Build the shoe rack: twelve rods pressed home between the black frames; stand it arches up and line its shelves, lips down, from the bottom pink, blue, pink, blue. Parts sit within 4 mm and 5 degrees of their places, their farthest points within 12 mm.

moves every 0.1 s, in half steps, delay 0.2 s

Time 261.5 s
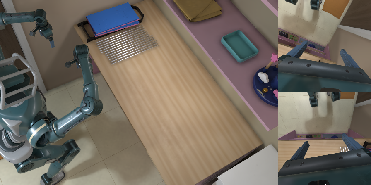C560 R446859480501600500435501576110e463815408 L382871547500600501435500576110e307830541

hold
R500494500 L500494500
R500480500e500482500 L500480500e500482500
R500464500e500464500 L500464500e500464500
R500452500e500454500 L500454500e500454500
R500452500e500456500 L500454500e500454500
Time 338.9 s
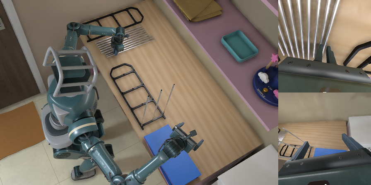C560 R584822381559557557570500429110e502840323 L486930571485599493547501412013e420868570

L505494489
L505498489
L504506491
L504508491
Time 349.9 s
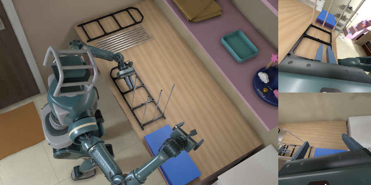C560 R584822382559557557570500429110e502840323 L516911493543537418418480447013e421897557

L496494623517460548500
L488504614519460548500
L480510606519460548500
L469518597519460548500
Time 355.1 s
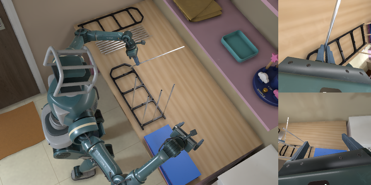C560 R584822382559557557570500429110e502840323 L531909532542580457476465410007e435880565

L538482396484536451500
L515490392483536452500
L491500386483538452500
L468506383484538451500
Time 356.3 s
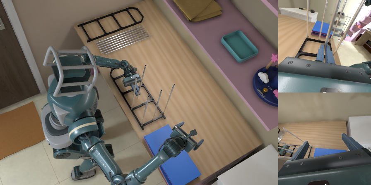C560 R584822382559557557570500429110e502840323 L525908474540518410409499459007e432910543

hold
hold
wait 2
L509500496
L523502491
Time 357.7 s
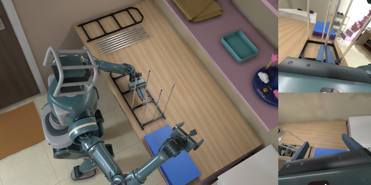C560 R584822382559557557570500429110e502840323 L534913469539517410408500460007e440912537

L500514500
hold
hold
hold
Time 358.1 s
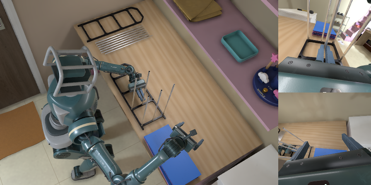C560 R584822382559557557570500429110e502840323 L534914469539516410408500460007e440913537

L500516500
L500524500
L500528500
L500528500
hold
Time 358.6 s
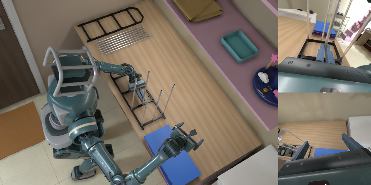C560 R584822382559557557570499429110e502840323 L534915469539515409408500460007e440913536

L500524500
L500514500
L500502500
L500500500
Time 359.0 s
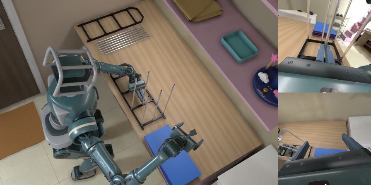C560 R584822382559557557570499429110e502840323 L534915469540514409408500460007e440914536

hold
hold
hold
L500500500502500500510
L500500500502500500506
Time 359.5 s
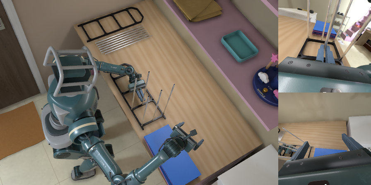C560 R584822382559557557570500429110e502840323 L534915469539517410408500460007e440913537

hold
hold
hold
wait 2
L497500505
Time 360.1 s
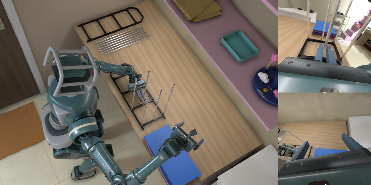C560 R584822382559557557570500429110e502840323 L534915469539517410408500460013e440913537

L495500513
L487500534
L481498553501498502500
L481494576503490511500
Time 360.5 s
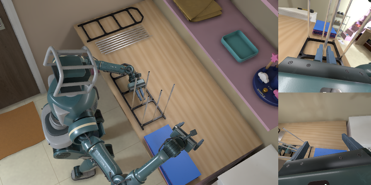C560 R584822382559557557570500429110e502840323 L533915473539518410408500460013e438912538

L485488591507482522500
L491482609510474533500
L494478622513468540500e466434568
L493478628515466545500e469426564
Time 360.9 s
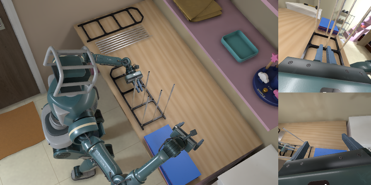C560 R584822382559557557570500429110e502840323 L530913491546528416415489449013e430904549

L488480629515464547500
L483486626515462547500
L474494619515462547500
L464502611516462549500
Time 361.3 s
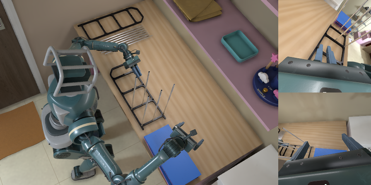C560 R584822382559557557570500429110e502840323 L528909515552551432434473430013e426892559

L456510602516462549500
L450518591516462549500
L444524583516462549500
L438532575516462549500
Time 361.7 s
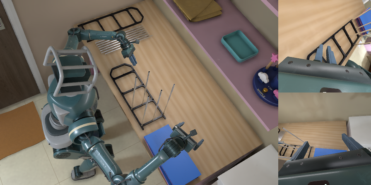C560 R584822382559557557570500429110e502840323 L518911540544578456473465410013e420876568

L431536569516462549500
L428538566516460549500
L428536564516462549500
L429534561515464547500
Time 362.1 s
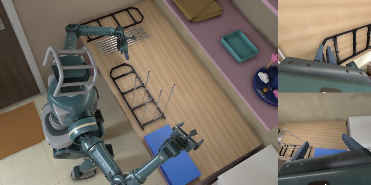C560 R584822382559557557570500429110e502840323 L506917554525593474506472404013e418871569

L432530557514466545500
L443526547513470538500
L456520536511476532500
L469514523507486520500
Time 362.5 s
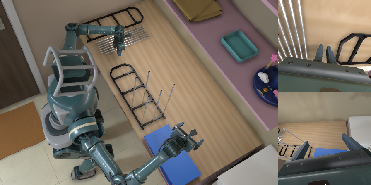C560 R584822382559557557570500429110e502840323 L491924566497599487538489408013e417869569

L480508514505492512500
L490504506502496507500
hold
L502502500
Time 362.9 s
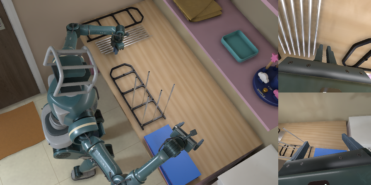C560 R584822382559557557570500429110e502840323 L486926571485599492548500412013e419870569

hold
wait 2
L496500507
L490502516
L483506529
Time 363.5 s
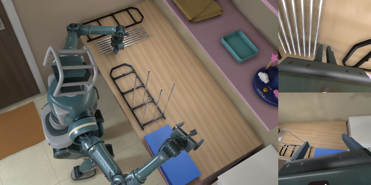C560 R584822382559557557570500429110e502840323 L486926571484598492548500412013e419870569

L479510534
L485516527
L493520513
L499520504
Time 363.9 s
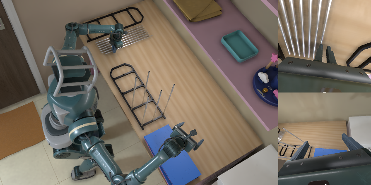C560 R584822382559557557570500429110e502840323 L483928576484598491548500412013e417869570

L500516502
L500510500
hold
hold
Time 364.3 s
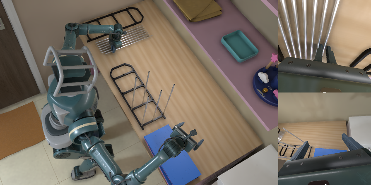C560 R584822382559557557570500429110e502840323 L482931578484598491548500412013e417870569

L500504498500500500487
hold
hold
hold
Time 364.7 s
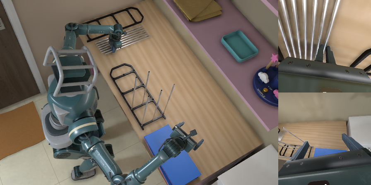C560 R584822381559557557570500429110e502840323 L482931578485598492548500412007e416870569

hold
L500498500
L500488498
L508470494499504496500
L520456484498506491500
L545460468494514482500
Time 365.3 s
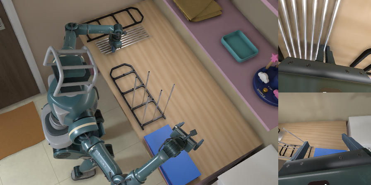C560 R584822382559557557570500429110e502840323 L482930578485598492548500412007e416869570

L572470450491522471500
L593472433489528462500
L604468423488530458500
L609466420488532456500
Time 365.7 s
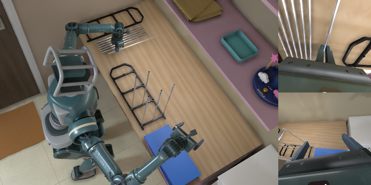C560 R584822382559557557570500429110e502840323 L493922570499599488536489407007e419870569

L611466421488532456500
L609466418486532455500
L609464418487532453500
L607462418487532453500
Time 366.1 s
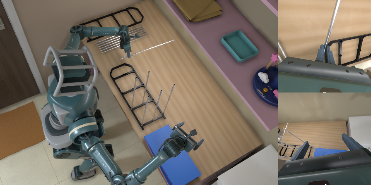C560 R584822382559557557570500429110e502840323 L513916555523595478511475404007e426874568

L603464417487532453500
L595468410487534453500
L582472403485536451500
L559480395486536449500
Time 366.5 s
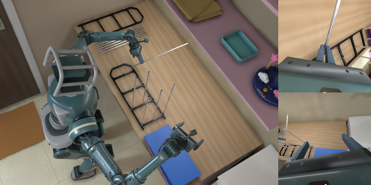C560 R584822382559557557570500429110e502840323 L538908535547578458474467409007e441884561

L535490393486536449500
L508502387484536449500
L490510384484536449500
L476514389487534453500
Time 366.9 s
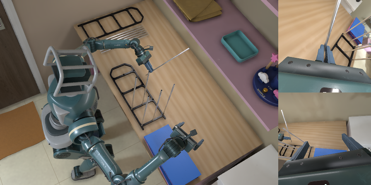C560 R584822382559557557570500429110e502840323 L549904513557553437440474424007e445895553

L471514400488532458500
L473512417490526465500
L479510435493520471500
L485506455495516480500
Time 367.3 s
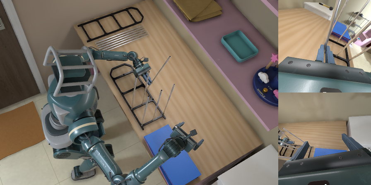C560 R584822382559557557570500429110e502840323 L544907491553527420418491443007e442907543

L490506473497510489500
L495502488
hold
L500500500
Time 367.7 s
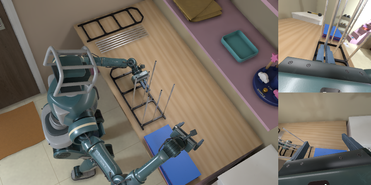C560 R584822382559557557570500429110e502840323 L541908482548517414413500451007e442910539

hold
hold
L511502497
L524504494
L540506489
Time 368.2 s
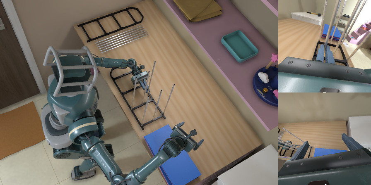C560 R584822382559557557570500429110e502840323 L542908482548517414413500451007e442910539

L549508487
L540512489
L520518495
L506522500
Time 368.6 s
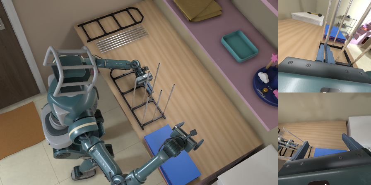C560 R584822382559557557570500429110e502840323 L549909480548517414413500451007e449910536

L502522500
L500518500
L500514500
L500514502502500500500
